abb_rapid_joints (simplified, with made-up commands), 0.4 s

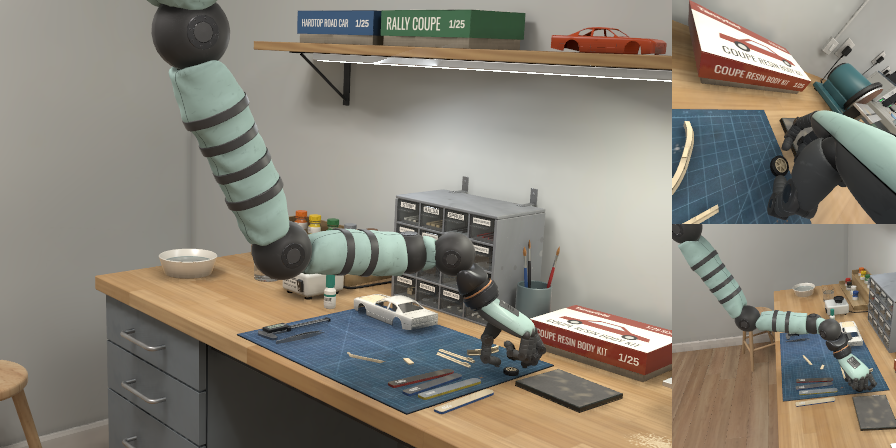R joints 13 18 74 40 -55 -3, 524 -229 13, 0 0 -100, 64 -77 0, 21, tips 16 22 108, 23 72 110, 5 44 74, -11 40 66, -27 37 59. Torso joints 481. Base. Camera -735 -1189 581, 64 74 -20, 76 -65 3
MoveAbsJ [12.9,18.5,74.5,39.6,-55.4,-3.1], v10, fine, tool0;
g_MoveTo 20.9;
Set_thumb [15.5,21.7,108.4];
Set_index [23.1,71.6,109.8];
Set_middle [5.0,43.7,74.3];
Set_ring [-11.3,40.0,66.1];
Set_little [-27.0,37.4,59.2];
Set_torso [481.4];
Set_base [0.0,0.0,0.0];

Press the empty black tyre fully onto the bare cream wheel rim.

MoveAbsJ [13.4,18.4,71.8,36.8,-53.3,-0.3], v40, fine, tool0;
g_MoveTo 21.1;
Set_thumb [15.4,21.5,108.4];
Set_index [23.2,71.5,109.9];
Set_middle [5.0,43.8,74.1];
Set_ring [-11.4,40.1,65.5];
Set_little [-27.1,37.4,58.4];
